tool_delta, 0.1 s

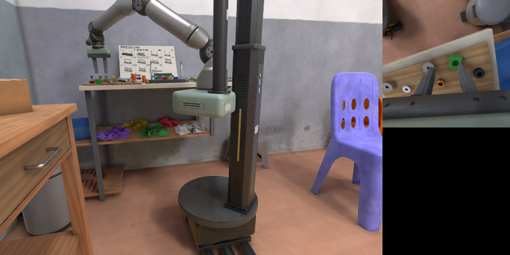R -515 -4 1255, 1 100 0, -100 1 1, 42. Base. Camera 876, 0 26 97, 100 1 0

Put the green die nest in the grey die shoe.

R500517512500500509500
